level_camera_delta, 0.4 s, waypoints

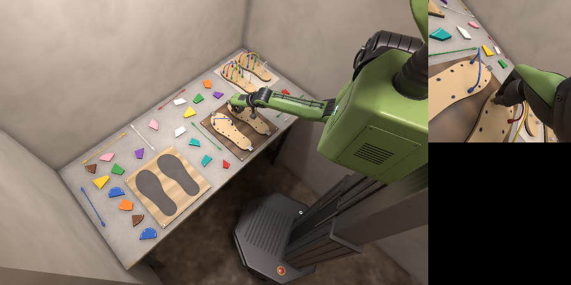R 120 1045 767, 2 99 16, -86 -6 51, 0, tips 14 40 125, 17 54 126, 6 45 66, -10 42 59. Base. Camera 1105, 1 87 49, 100 -1 0

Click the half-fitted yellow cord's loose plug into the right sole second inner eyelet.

R502505499499501500500t501511496i502489497m500500499r500500499 B500500500
